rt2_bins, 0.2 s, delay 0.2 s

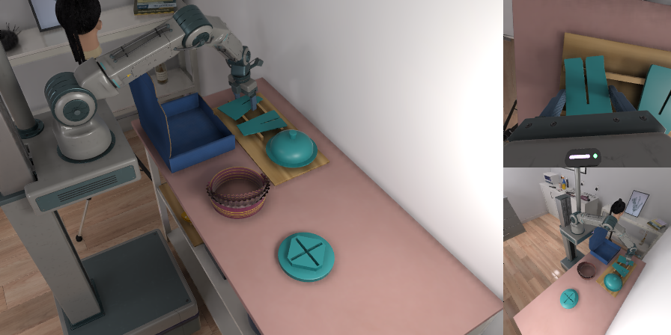R 679 181 32, 14 5 -99, 27 -96 0, 81. Base. Camera 13 -1092 1097, 34 62 -70, 88 -48 0

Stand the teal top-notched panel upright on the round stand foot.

0 128 128 145 132 124 128 91 128 128 128
